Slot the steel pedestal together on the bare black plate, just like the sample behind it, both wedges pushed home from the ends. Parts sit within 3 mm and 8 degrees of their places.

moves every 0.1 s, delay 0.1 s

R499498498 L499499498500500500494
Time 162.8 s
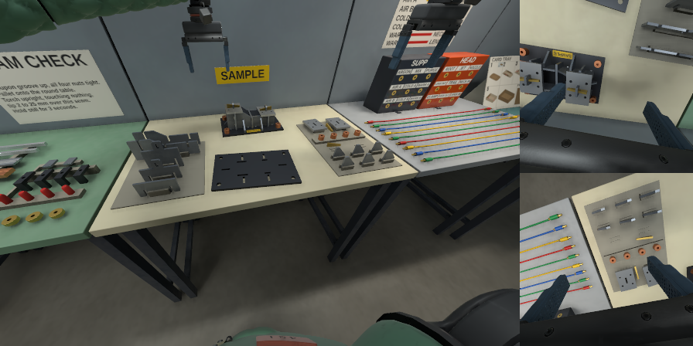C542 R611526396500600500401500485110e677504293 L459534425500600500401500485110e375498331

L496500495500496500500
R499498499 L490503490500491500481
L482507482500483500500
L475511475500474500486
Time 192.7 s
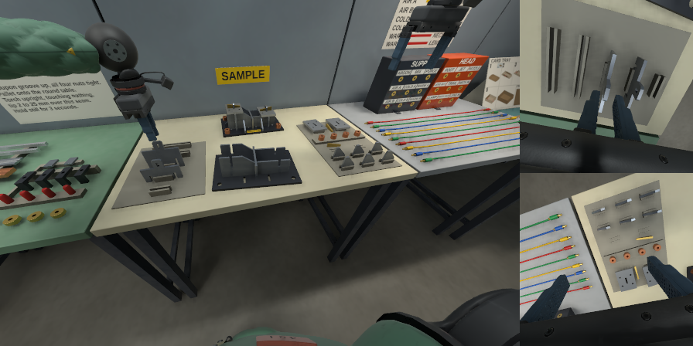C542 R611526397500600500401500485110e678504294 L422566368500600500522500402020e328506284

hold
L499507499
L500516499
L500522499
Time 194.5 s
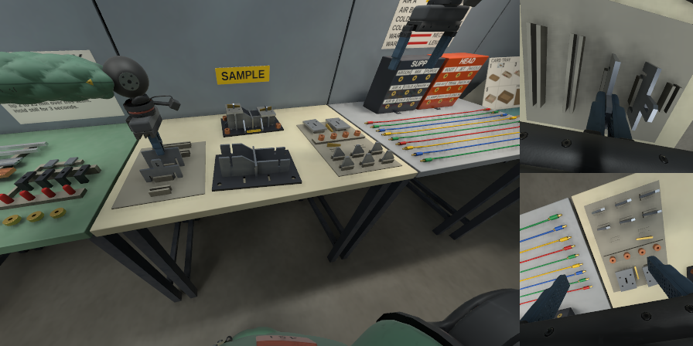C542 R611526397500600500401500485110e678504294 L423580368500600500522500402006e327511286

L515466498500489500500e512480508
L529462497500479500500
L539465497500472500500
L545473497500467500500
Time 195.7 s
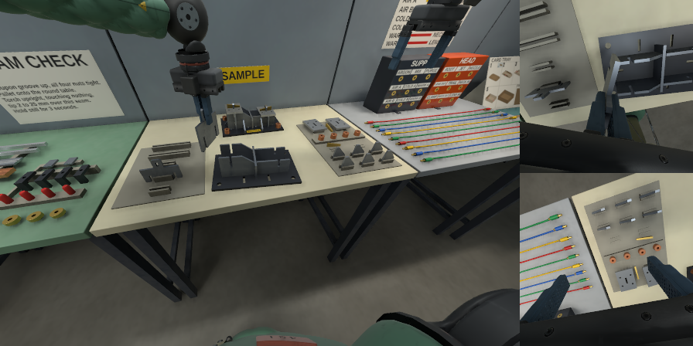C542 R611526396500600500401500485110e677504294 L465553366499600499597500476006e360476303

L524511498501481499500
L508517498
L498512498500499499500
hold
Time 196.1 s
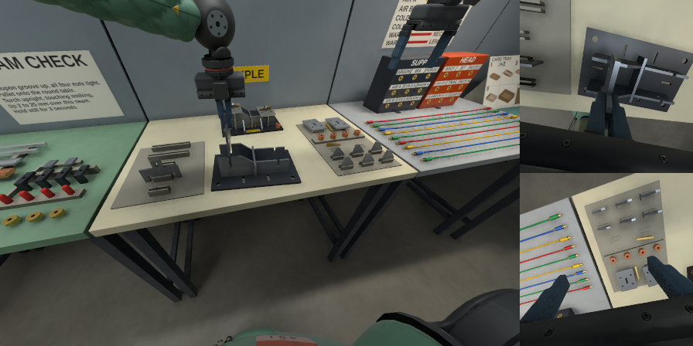C542 R610526396500600500401500485110e676504294 L479556365500600500599500511006e370470307

hold
hold
hold
hold
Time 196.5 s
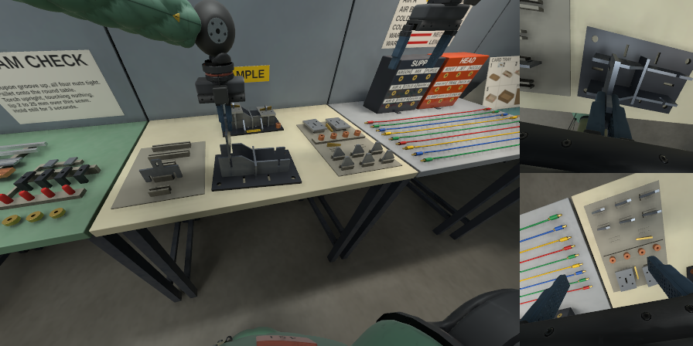C542 R611526396500600500401500485110e677504294 L479558365500600499599500511006e370471308

L498503500
L498508501
L499511500
L500511499
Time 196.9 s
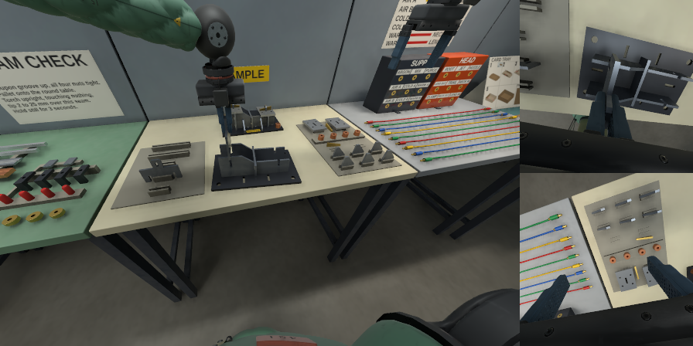C542 R611526396500600500401500485110e677504294 L479560366500600499599500511006e370472309

L500512498
L499512498
L499512499
L499511499e506505509
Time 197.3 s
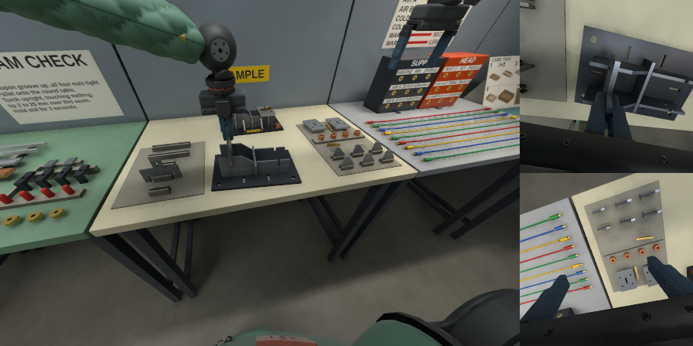C542 R611526396500600500401500485110e677504294 L479566366500600499599500511006e370474311

L499513499
L499514499
L499517499
L499515499
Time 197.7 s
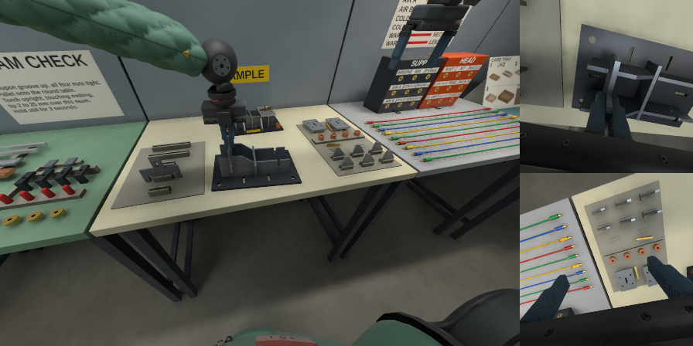C542 R611526396500600500401500485110e677504294 L479573366500600499599500511006e371476313

L499512499
L500507499
L500503499
hold
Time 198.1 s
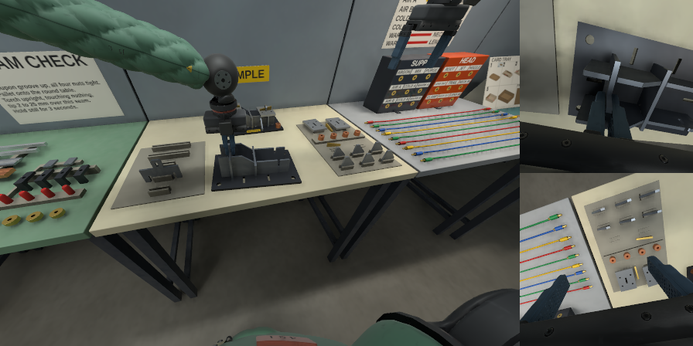C542 R611526396500600500401500485110e677504294 L479579366500600499599500511006e371478315

hold
hold
L499501499500500500511
hold
hold
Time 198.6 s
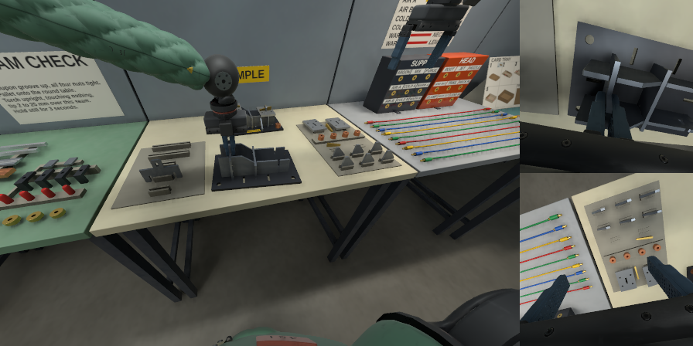C542 R611526397500600500401500485110e677504294 L479579366500600500599500511006e372478316

hold
hold
hold
L499488499
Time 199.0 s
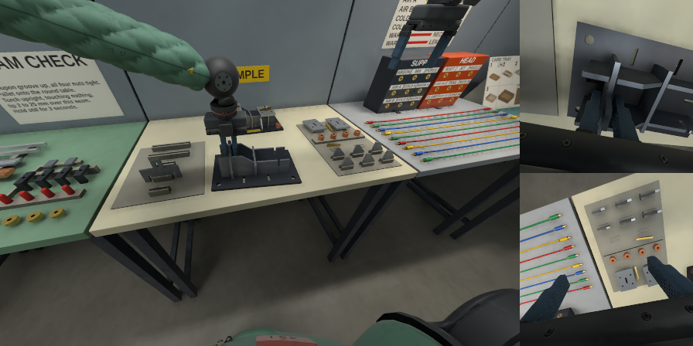C542 R611526396500600500401500485110e677504294 L479580366500600500599500511017e372479316

L499477499500501500500
L498463498e500489491
L494455497500504500500e496488486
L480459494500515500500e481499483
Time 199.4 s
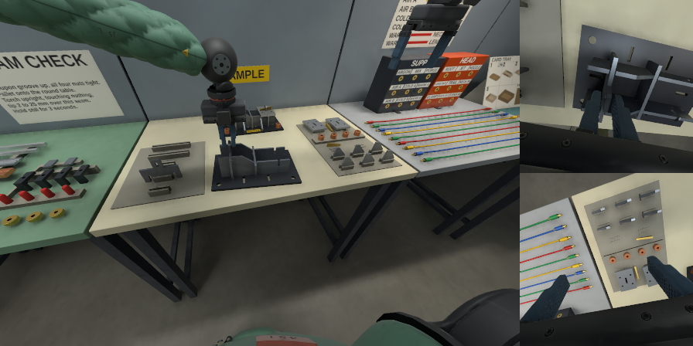C542 R611526396500600500401500485110e677504294 L478568365500600500600500510017e371476312

L466474491500526500500e467514483
L458488490500531500500e462523484
L457497490500533500500e463526485
L457500490500533500500e464527484
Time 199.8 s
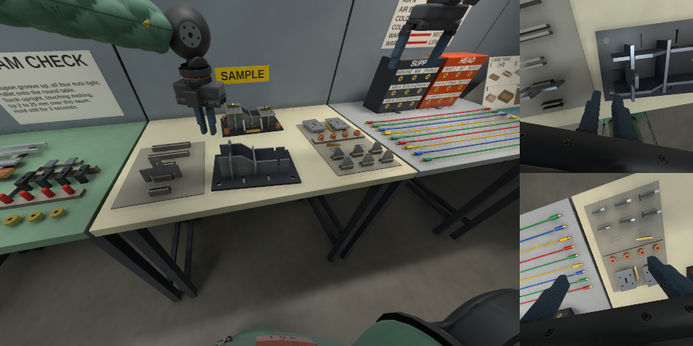C542 R610525397500600500401500485110e677504294 L464559362500600500596500472017e358478303

L458501489500533500500e465528482
L458502489500533500500e467529480
L457503489500533500500e469528479
L457502489500533501500e470527478
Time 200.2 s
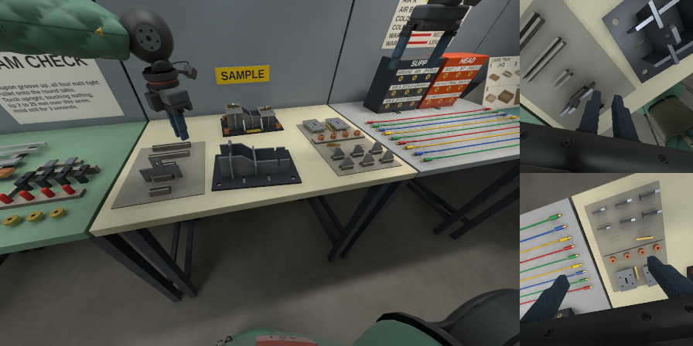C542 R611526397500600500401500485110e677504294 L446560358500600500571500430017e341490293

L457504489500533501503e472528477
L459513490500532500500e474531478
L464521491499528500500e478529482
L478524495500517500500
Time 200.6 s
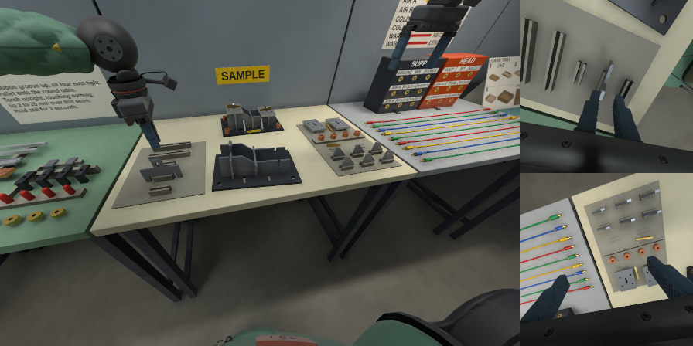C542 R611526397500600500401500485110e677504294 L429565355500600500531500405020e328502281

L493521497
L500513499
hold
hold
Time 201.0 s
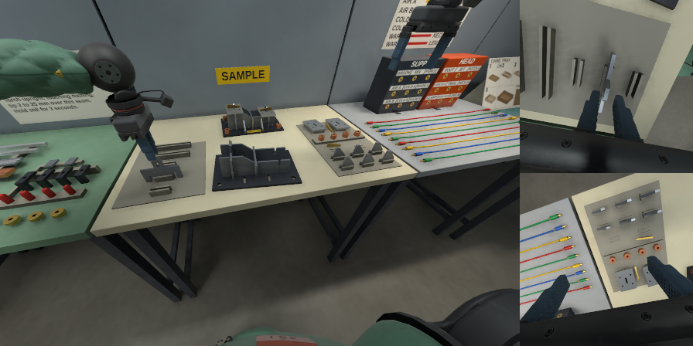C542 R611526397500600500401500485110e678504294 L426572354500600500522500402020e324509279

hold
L498507498
L499515499
L499522499
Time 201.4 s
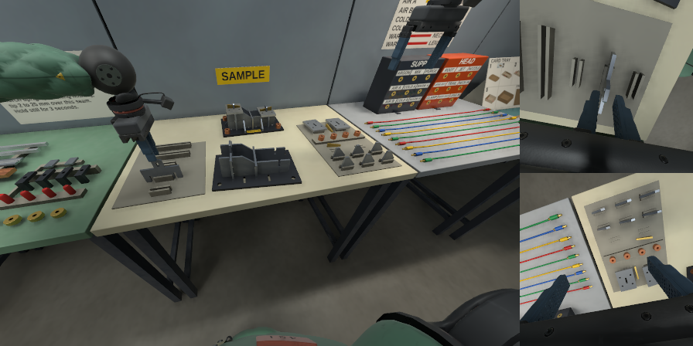C542 R611526397500600500401500485110e677504294 L426575354500600500522500402020e324509279

L499524499e502507508
L499523498
L500518498
L500510498500500500500
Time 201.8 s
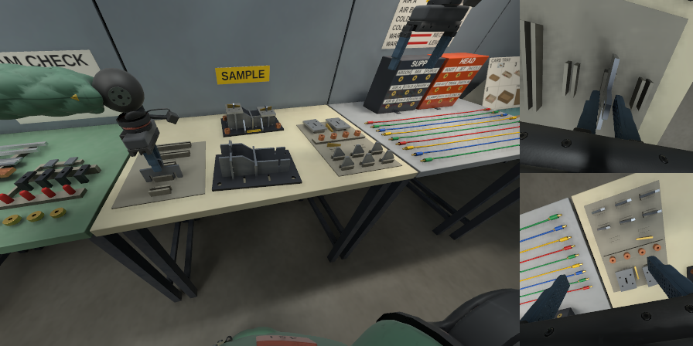C542 R611526397500600500401500485110e677504294 L426584354500600500522500402020e324512280

L499503499
hold
L499499499500500500480
hold
hold
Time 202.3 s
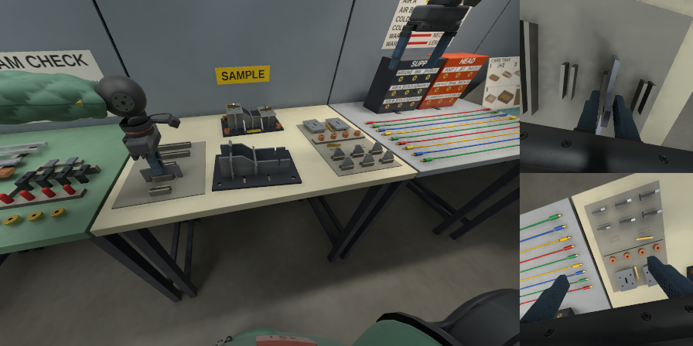C542 R611526397500600500401500485110e677504294 L426586354500600500522500402020e324514281

hold
hold
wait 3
L499490499
L499478499
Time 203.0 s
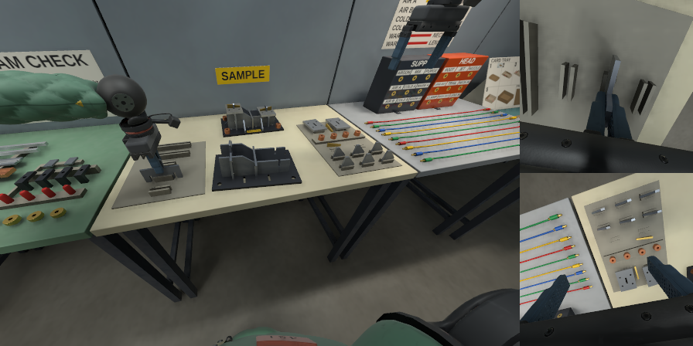C542 R611526397500600500401500485110e677504294 L426586354500600500522500402006e324514281

L501463499e504486499
L504453499500498500500e507480500
L517455502500492500500e515475511
L531463505500485500500e524472524
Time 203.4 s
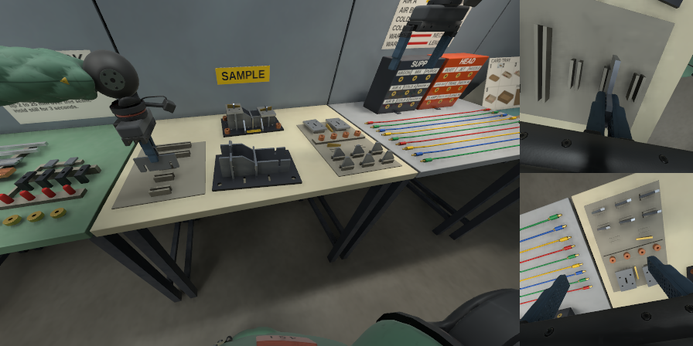C542 R611526397500600500401500485110e678504294 L427573354500600500523500403006e325508279

L542473508500480500500e532470533
L548480508500478500500e536470536
L549486507500477500500e538473536
L551486507501476500500e541473536
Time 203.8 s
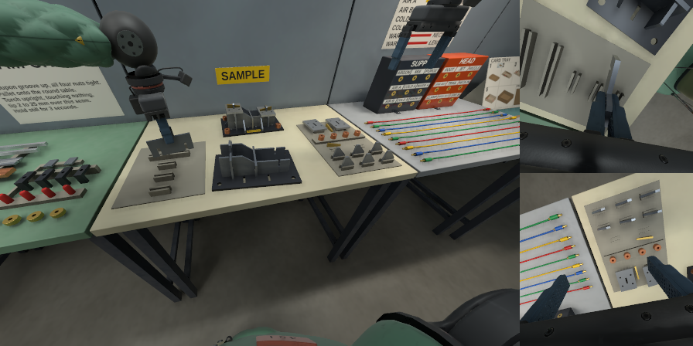C542 R611526397500600500401500485110e677504294 L443561357499600499548500412006e336495290

L550486508501477500500e543473533
L550486508500477499500e545474531
L549487508500477499500e546475529
L549487508501477500500e547476527
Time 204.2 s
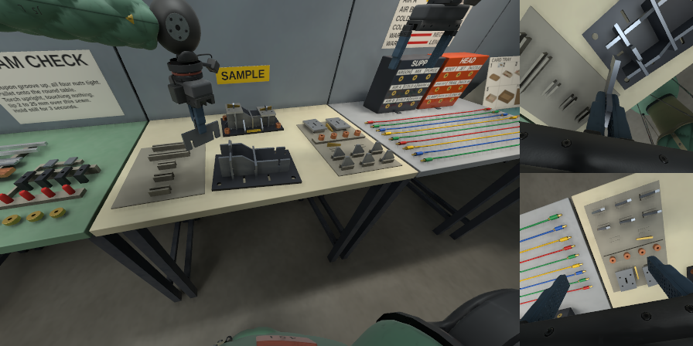C542 R611526396500600500401500485110e677504294 L465556361499600499575500434006e354482303

L550487508501476500500e550477525
L549487507500477499500e550479522
L549486507500477499500e551480520
L549487508501477500500e553481518
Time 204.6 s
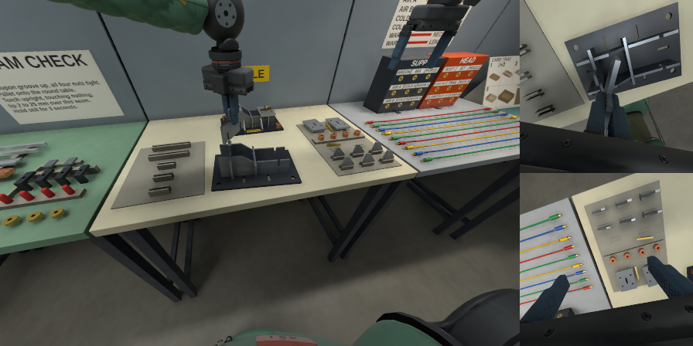C542 R611526396500600500401500485110e677504294 L486551364500600499593500464006e374471311

L549490508501477500500e554484517
L548494508500477500500e555486516
L541510506500480499500
L530527504501486499500
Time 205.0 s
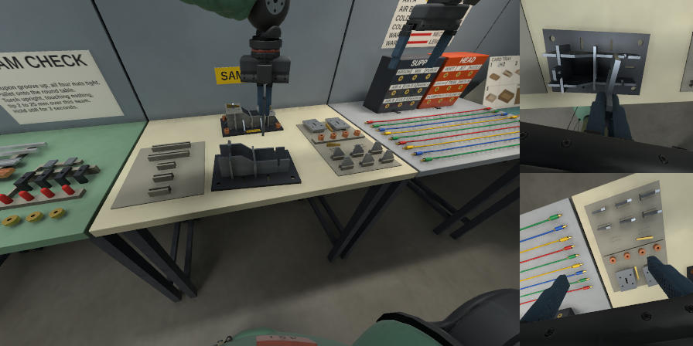C542 R610526396500600500401500485110e677504294 L508548368499600499600501498006e396463317

L515540502501492500500
L503545501
L498537499500500499500
L497525498e506513513
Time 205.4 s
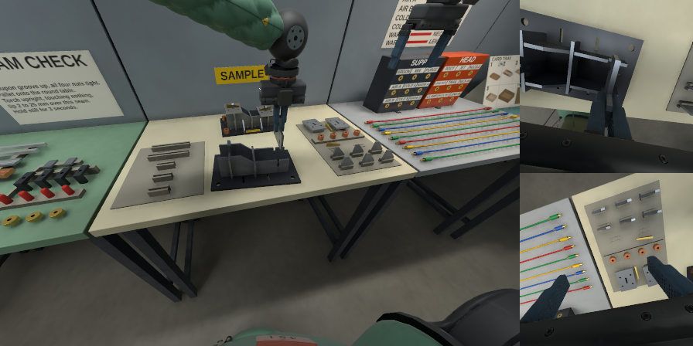C542 R610526396500600500401500485110e676503294 L516563370499600500599501512006e406465323

L499510498
L500501498
hold
hold
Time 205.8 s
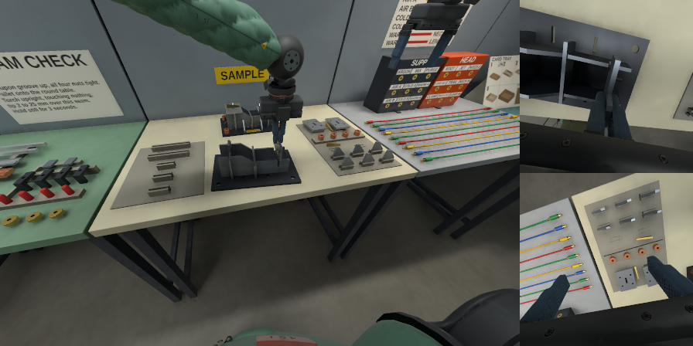C542 R610525396500600500401500485110e677504294 L516570369500600500599500511006e407467325

hold
hold
L498498499
hold
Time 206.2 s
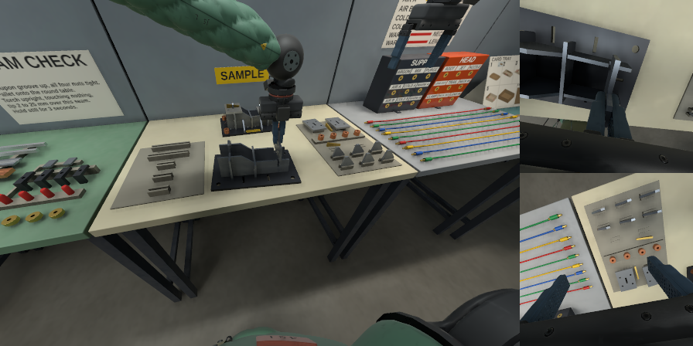C542 R610526396500600500401500485110e676504294 L516571370500600500599500511006e406467325

hold
hold
L499502499
L500507499
L500511499
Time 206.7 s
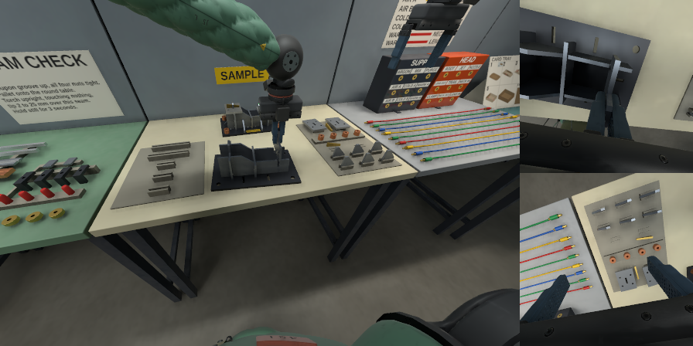C542 R610526396500600500401500485110e676504294 L515571370500600500599500511006e406468326

L499512499
L499512499
L499512498
L499514498
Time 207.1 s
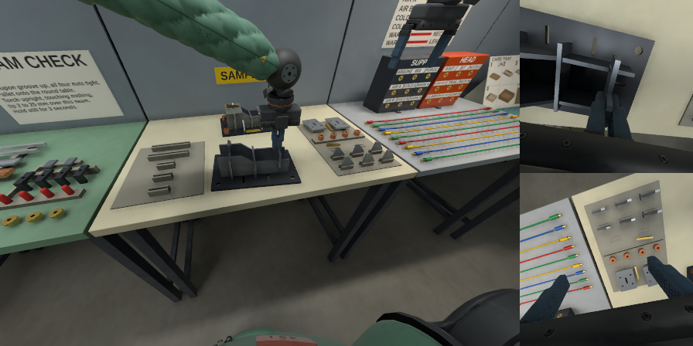C542 R610526396500600500401500485110e676504294 L516577370500600499599500511006e407470328

L499516499
L499513499
L499509499
L499503499
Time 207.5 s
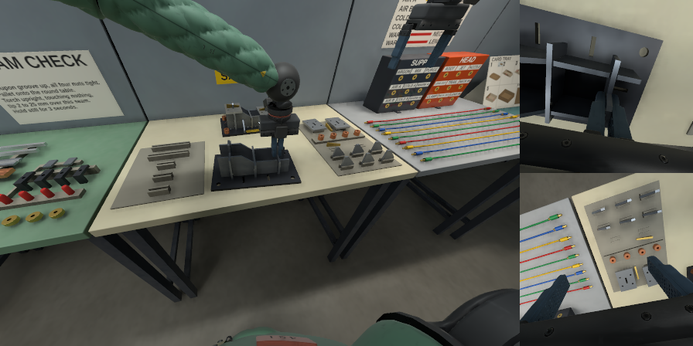C542 R610526396500600500401500485110e676504294 L516584370500600499599500511006e409473330

hold
hold
hold
L499500499500500500511
hold
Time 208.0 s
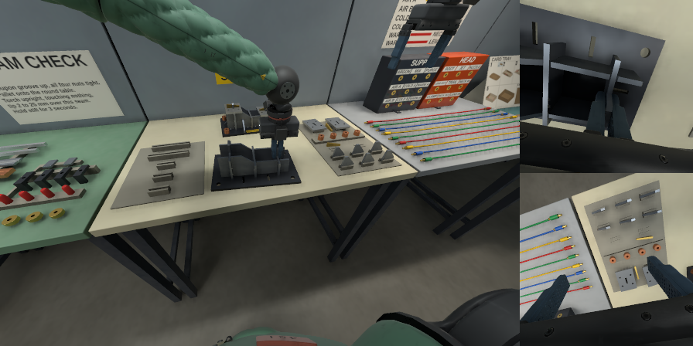C542 R610526396500600500401500485110e676504294 L516585370500600500599500511006e409473331

hold
hold
hold
hold
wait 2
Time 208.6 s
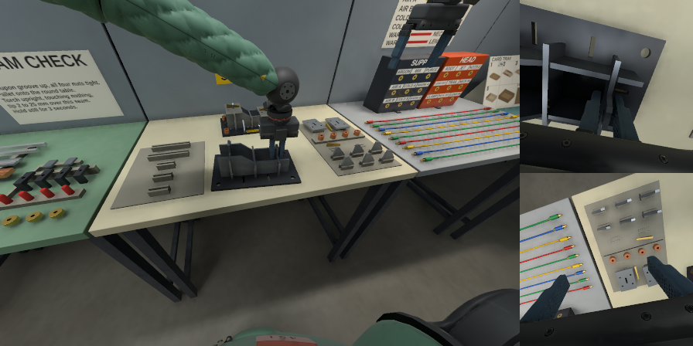C542 R610526396500600500401500485110e676504294 L516585370500600499599500511017e409473331

L500498499
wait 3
R494504496500506500494e500506506 L499488499
R488512494500512500480e502514509 L499476498
R480522491500520500500e503520511 L497461498
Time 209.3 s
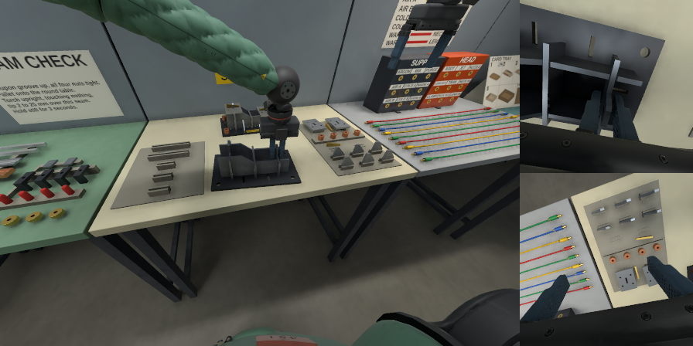C542 R610526396500600500401500486110e677505294 L516585370500600499599500511017e409473330

R474529488500527500486e502517510 L491452497500500500509
R472532486500530500500e500509507 L477455494
R470533486500531500486 L461463491500500500510
R469534486500532500500 L451473489e460495477
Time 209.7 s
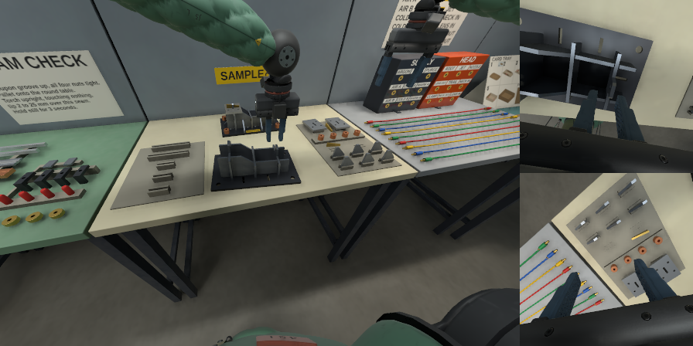C542 R600539392500600500403500524076e678511296 L511567369500600500599500511026e401466322

R469534487500532500485 L447479488500500500510e458498475
R471533487500531500500e497507512 L448483488e458502476
R472534487500532500486e497515515 L447484488499500501509e457505475
R472535487500532501500 L446484488e457507473
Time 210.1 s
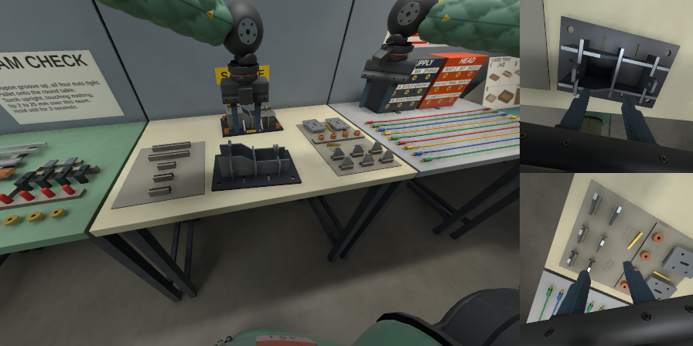C542 R589552388501600500420501560047e677512300 L493558365500600500599500511045e382464310

R472534487500531501487 L447484488500500500510e458508472
R471534487500531500500e493505517 L445483487e457510469
R474532488501528500500e493512519 L446484487500500500509e461512470
R483530492500519500500 L446484487e462514468
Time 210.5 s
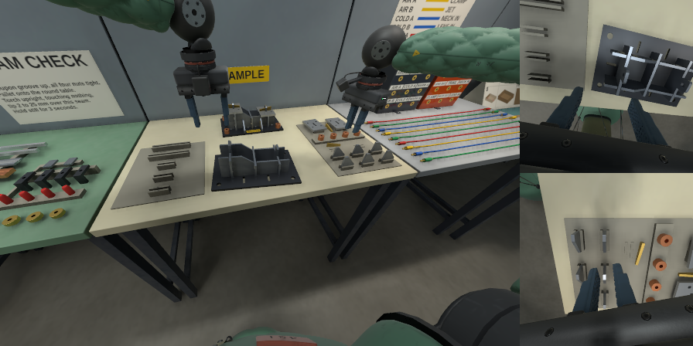C542 R576569382500600500461500592020e676515305 L468551360501600500599499511064e362467295

R492522496500508501500 L447483488500500501510e464515468
R498511498 L447483488e465517467
R500503498 L445484488500500501509e466519467
R499498498500500500500 L445484488e468520467
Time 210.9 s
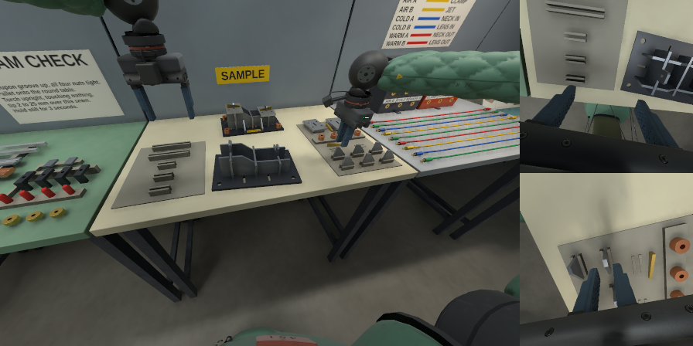C542 R572579380500600500478500598020e676519308 L445544355500600500599500511083e345473279

R499498499 L446484488499500500510e471521468
L446484488e473522468
L447486488500500501508e475523469
L449496489e475527472
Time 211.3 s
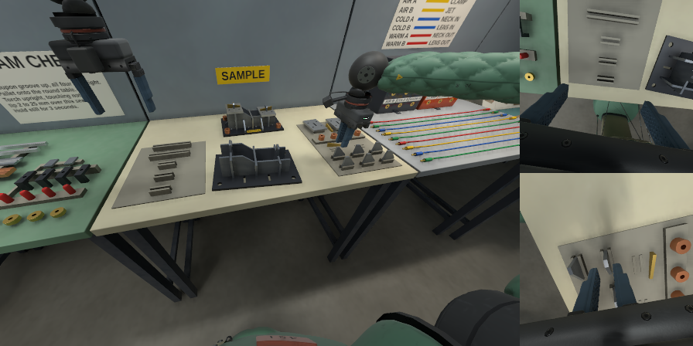C542 R572579380500600500478500598020e676519308 L423538350501600499599499511102e331482263

L455510490e478530479
L474519494e484527494
L490521498e490524507
L499513500
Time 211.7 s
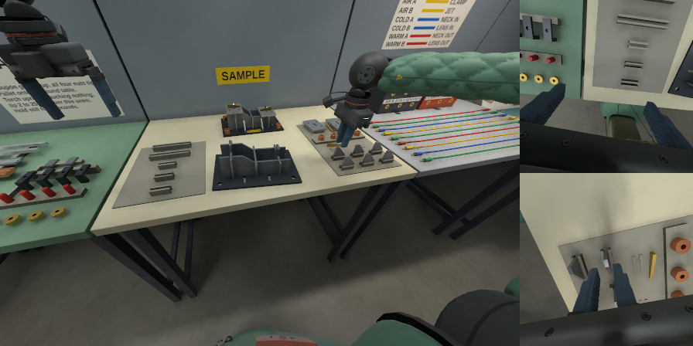C541 R572579380500600500478500598020e676519309 L406541347500600500599500511110e322495253

L501504499500500500500
hold
hold
hold
